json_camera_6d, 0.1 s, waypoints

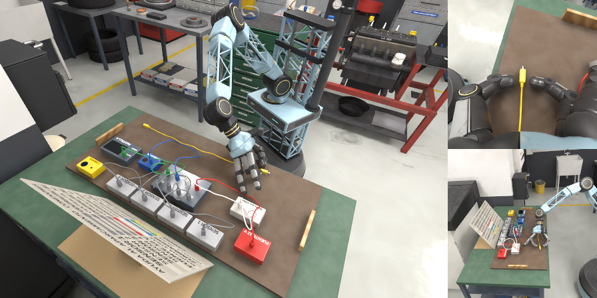R 145 79 923, 60 77 24, -37 53 -77, 23, tips 0 -24 158, 30 125 157, 0 22 160, -30 125 156. Base. Camera 704, 5 -73 -68
{"arm": {"position": [0.145, 0.079, 0.923], "rotation": [0.714, -0.369, -0.596, -0.367, 0.528, -0.766], "gripper": 0.023, "thumb": [0.000, -0.024, 0.158], "index": [0.030, 0.125, 0.157], "middle": [0.000, 0.022, 0.160], "ring": [-0.030, 0.125, 0.156]}, "base": [0.000, 0.000, 0.000]}

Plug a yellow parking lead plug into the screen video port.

{"arm": {"position": [0.144, 0.079, 0.923], "rotation": [0.711, -0.366, -0.600, -0.374, 0.526, -0.764], "gripper": 0.015, "thumb": [0.000, -0.019, 0.158], "index": [0.030, 0.124, 0.157], "middle": [0.000, 0.017, 0.160], "ring": [-0.030, 0.125, 0.156]}, "base": [-0.001, 0.000, 0.000]}
